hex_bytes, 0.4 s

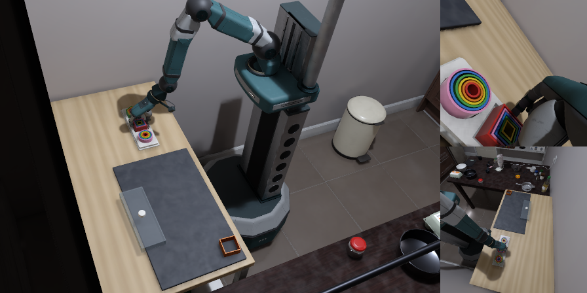R -178 1451 1434, -9 99 14, -90 -2 -44, 32, tips 15 13 125, 15 76 125, 6 43 68. Base. Camera 2287, 9 73 67, 99 -12 0

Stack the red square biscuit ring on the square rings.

8008008008008008008718007318027F98DE80D800800813800800800
